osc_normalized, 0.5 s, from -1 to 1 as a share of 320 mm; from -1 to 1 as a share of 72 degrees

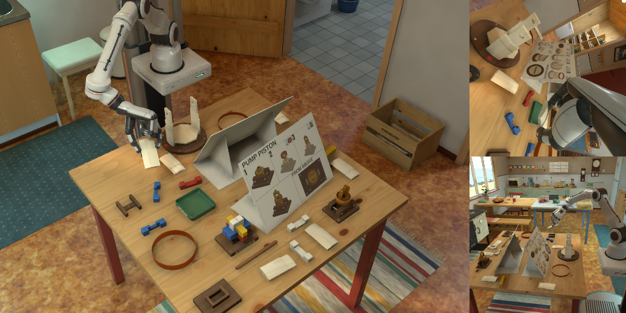R 594 -428 209, 47 -18 -86, 33 94 -2, 31, tips 21 31 176, 22 104 178, 9 64 89, -15 60 80, -31 59 72. Base. Camera 1918 -1056 1464, -58 46 -68, 62 78 0

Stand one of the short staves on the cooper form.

[-0.151, 0.435, -0.049, 0.077, 0.406, 0.208, 0.76, 0.000, 0.000, 0.000, 0.000, 0.000, 0.000, 0.000, 0.000, 0.000, 0.000, 0.000, 0.000, 0.000, 0.000, 0.000, 0.000, 0.000, 0.000]
